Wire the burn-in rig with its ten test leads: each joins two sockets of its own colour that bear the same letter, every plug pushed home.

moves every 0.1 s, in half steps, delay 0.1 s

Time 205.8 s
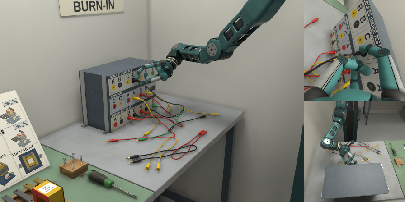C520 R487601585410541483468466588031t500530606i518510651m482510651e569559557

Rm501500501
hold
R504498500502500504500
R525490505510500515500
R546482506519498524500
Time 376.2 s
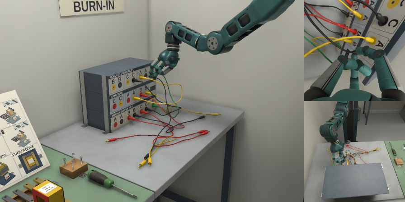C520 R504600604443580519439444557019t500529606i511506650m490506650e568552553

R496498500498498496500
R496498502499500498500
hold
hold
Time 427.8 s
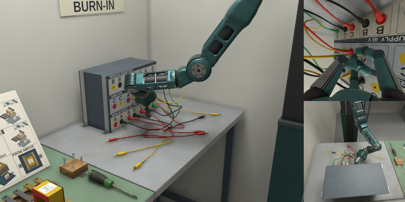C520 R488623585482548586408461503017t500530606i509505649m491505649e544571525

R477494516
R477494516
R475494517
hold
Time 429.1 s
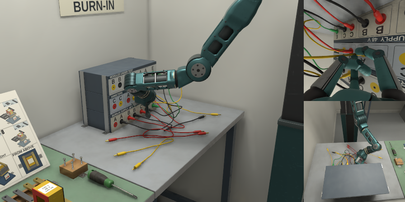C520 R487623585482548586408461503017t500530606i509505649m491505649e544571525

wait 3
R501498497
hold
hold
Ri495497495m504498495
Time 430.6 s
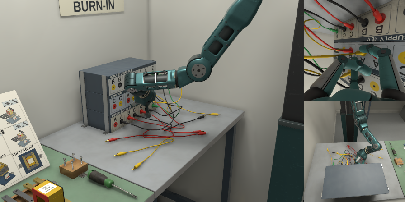C520 R487623585482547586408460502032t500530606i519511651m482511651e544571525

hold
hold
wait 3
R501500502i499500500
hold
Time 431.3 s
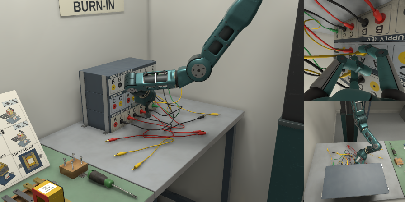C520 R487623585482547586408460503030t500530606i518510652m483510652e544571525

hold
hold
R499482467500492509500
R497466436497486517500
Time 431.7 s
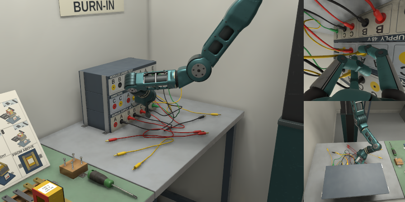C520 R487622585481547586409459502030t500530606i517510652m483510652e544571525

R506470432492486524500
R512484443485490528500
R515494454480496528500
R514498462479502529500
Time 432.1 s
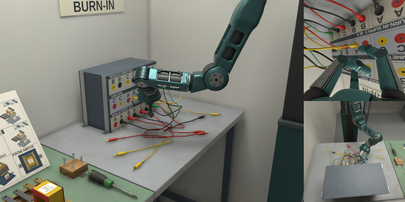C520 R488617570464549579418443498030t500529606i517510652m483510652e558578520

R518500464478508527500
R524502463479512524500
R526504462481516521500
R525506465483522520500
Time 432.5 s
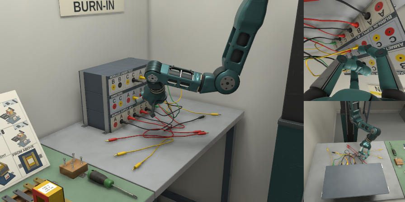C520 R493617562459554574431429514030t500530606i517510652m483510652e568581519

R525508470485524519500
R521508471487526518500
R520510472488528517500
R521512474488530517500
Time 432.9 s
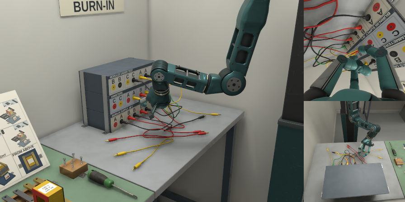C520 R498619555466557575446423534030t500530606i517510652m483510652e573582518

R522512473490530516500
R523512475494532514500
R524512477496532513500
R523512479495532512500
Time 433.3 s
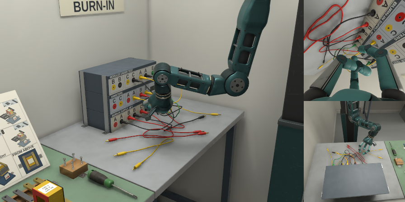C520 R503622549477558578466420549030t500530606i517510652m483510652e575583517

R525514483496534509500
R526514485495534507500
R525514487493534508500
R524514490490534507500
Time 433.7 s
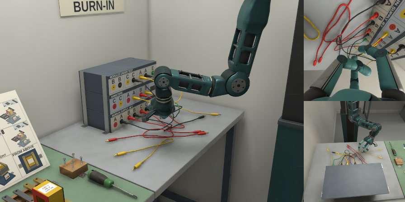C520 R509625545493560580485420559030t500530606i517510652m483510652e576583516

R526516494492534506500
R526516494492532506500
R525516496492532506500
R526516498492534506500
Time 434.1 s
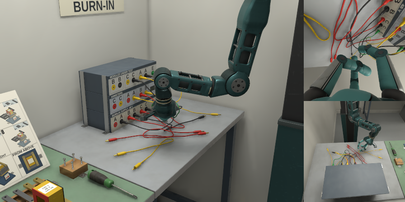C520 R515628544510565575505424565030t500530606i517510652m483510652e576583517

R526518498489534505500
R524520499489534505500
R522520500491534504500
R521520501491534504500
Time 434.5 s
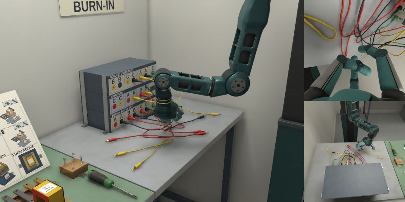C520 R521633543526571566526429566030t500530606i517510652m483510652e577583517

R520522504492532506500
R522524504492532506500
R522524504490534507500
R519524506490534507500
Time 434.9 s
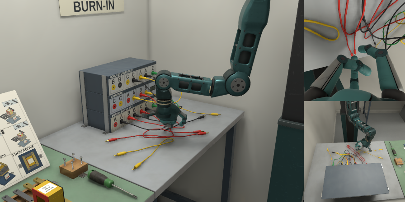C520 R526637543537575554542434562030t500529606i517510652m483510652e578583518

R518524509491532509500
R518522509491528509500
R511514504494516505500
R503504501499506503500
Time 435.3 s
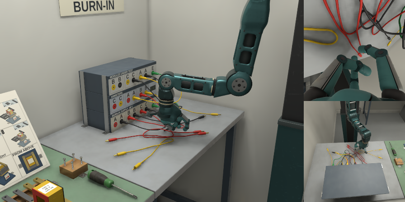C520 R530643544544582537562442554030t500530606i517510652m483510652e580583519

R500500500
hold
R503500501
R521502505498504501500
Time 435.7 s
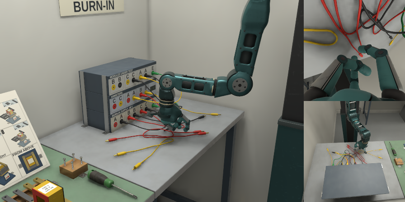C520 R531643544544582537563443553030t500530606i517510652m483510652e581583519

R541504511497510504500
R551508512497512504500
R551512508497512504500
R547520505498510501500
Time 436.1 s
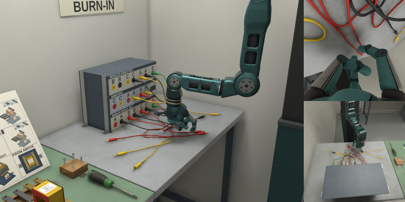C520 R539645546544584532568445549030t500530606i517510652m483510652e588584518

R540524504500508500500
R523522502
R507518501
R500510500
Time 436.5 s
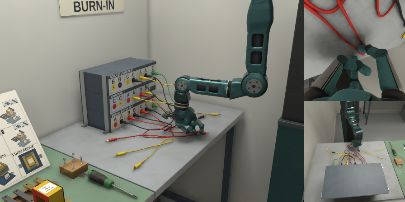C520 R546649547546584530570446546030t500530606i517510652m483510652e594583515

hold
R504500494
R509500487
R510500484
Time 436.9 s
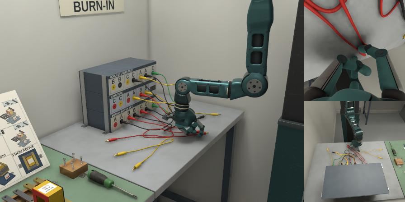C520 R547650546545584530570446546030t500530606i517510652m483510652e594583515

R510500484
R509500487
R507500487
R504500491
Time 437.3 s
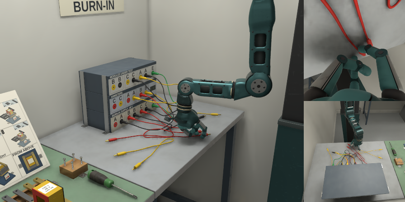C520 R549650543545584530570446546030t500530606i517510652m483510652e597583515

hold
hold
hold
R497500508500514500500
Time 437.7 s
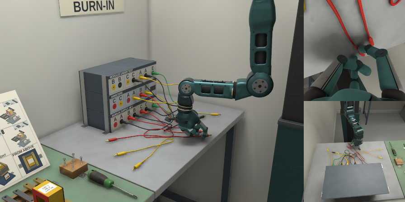C520 R549650542545584530570446546030t500529606i517510652m483510652e598583515

R498500514500528500500
R504500516500532500500
R511500513500530500500
R515500508500528500500
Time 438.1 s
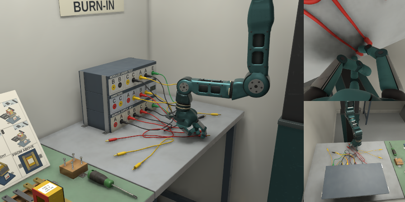C520 R550650544550584520578446532030t500530606i517510652m483510652e596583515

R516500505500522500500
R511500504502512499500
hold
R500500500500500500500
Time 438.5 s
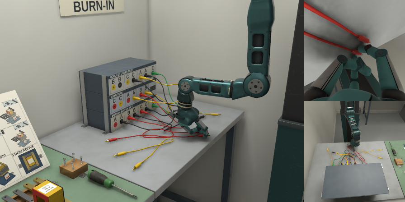C520 R553650545553584514581445521030t500530606i517510652m483510652e596583514

hold
R498500501500502500500
R492500502500510500500
R487500504500518500500
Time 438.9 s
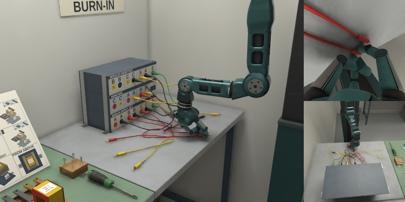C520 R552650545553584512582446520030t500530606i517510652m483510652e596583514

R490500503500514500500
R496500502
hold
hold
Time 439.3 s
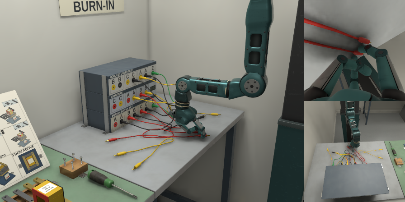C520 R551650546554584508583446513030t500530606i517510652m483510652e593583515

hold
hold
Ri491495500m508495500
Ri478487486m522487486
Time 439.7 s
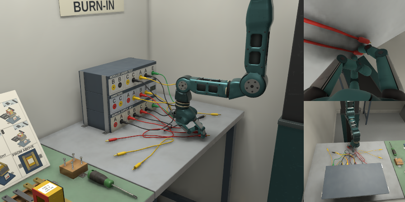C520 R551650546554584508583446513029t500530606i517510652m483510652e593583515

Ri478487486m522487486
Ri479488484m521488484
Ri479488484
hold
